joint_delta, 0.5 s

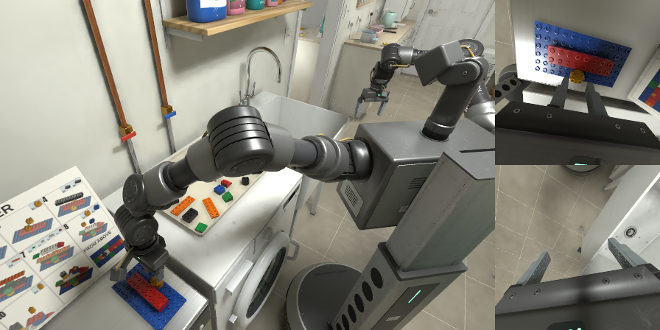R joints 120 16 -117 86 -75 30 156, 576 -172 143, 0 0 -100, 0 100 0, 110. L joints 38 136 -104 90 -34 34 16, -73 768 64, 0 1 -100, 67 74 0, 33. Torso joints 647. Base. Camera -460 599 733, 76 -14 -63, -15 -99 3

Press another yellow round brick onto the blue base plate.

R500500500500500500500500 L443530680722457391668500 B500500500
